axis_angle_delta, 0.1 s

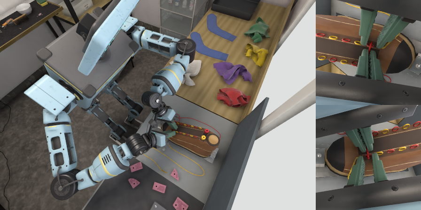R 533 -50 102, 38 75 -54, 81 2 59, 17. L 531 -15 105, 58 1 -81, -81 0 -58, 3. Base. Camera 652 -301 876, -29 40 -87, 84 54 -4

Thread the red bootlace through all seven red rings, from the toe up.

right position: 0.3 -0.1 -0.1; rotation: -0.07 0.02 -1.00 0.6; gripper: 1.8
left position: 0.1 -0.5 0.0; rotation: -0.80 -0.57 -0.21 0.1; gripper: 0.0
base: 0.0 0.0 0.0
